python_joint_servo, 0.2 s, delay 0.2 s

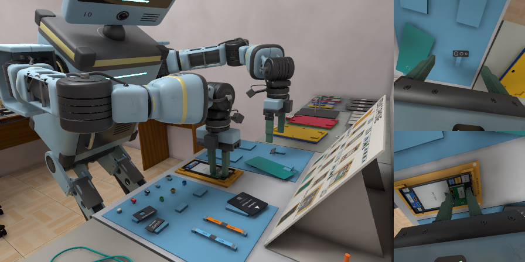R joints 118 12 -93 86 85 -85 164, 523 -7 775, 1 0 -100, 100 0 1, 29. L joints 132 36 -106 83 -82 80 -135, 598 230 821, 0 0 -100, 0 100 0, 100. Torso joints 310. Base. Camera 855 -558 1098, -56 77 -31, 82 58 -5
right.servo_j([2.059, 0.216, -1.628, 1.507, 1.477, -1.487, 2.868])
right.gripper.move(0.029)
left.servo_j([2.299, 0.631, -1.843, 1.449, -1.426, 1.404, -2.355])
left.gripper.move(0.100)
torso.move(0.310)
base.move(0.000, 0.000, 0.000)

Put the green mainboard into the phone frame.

right.servo_j([2.057, 0.215, -1.628, 1.506, 1.476, -1.486, 2.867])
right.gripper.move(0.044)
left.servo_j([2.298, 0.631, -1.843, 1.447, -1.426, 1.404, -2.356])
